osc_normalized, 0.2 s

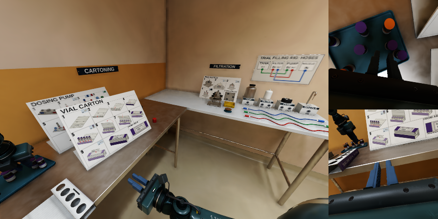R 435 5 13, 74 67 1, 67 -74 0, 14. L 601 432 55, 39 14 -91, 34 -94 0, 18. Base. Camera 117 -28 460, 87 -28 -41, -31 -95 0

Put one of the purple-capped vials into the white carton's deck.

[0.000, 0.000, 0.000, 0.000, 0.000, 0.000, 0.75, -0.006, 0.002, 0.056, 0.000, 0.000, 0.000, 0.31, 0.000, 0.000, 0.000]
